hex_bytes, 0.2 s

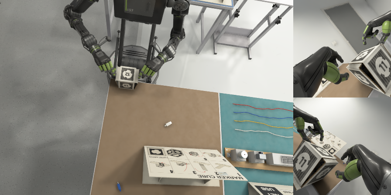R -78 997 515, 42 64 -64, 35 -77 -53, 24, tips 15 20 124, 15 74 125, 6 44 75, -10 40 67, -21 39 59. L 89 990 500, -50 64 -58, 44 77 46, 23, tips 15 -20 124, 15 -73 125, 7 -43 75, -10 -41 66, -21 -39 60. Base. Camera 1101, 11 93 35, 99 -12 0

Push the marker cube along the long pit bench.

8068067FF800800800C17800800800800800800800800800800800800800800800800800800800800800C47800800800800800800800800800800800800800800800800800800
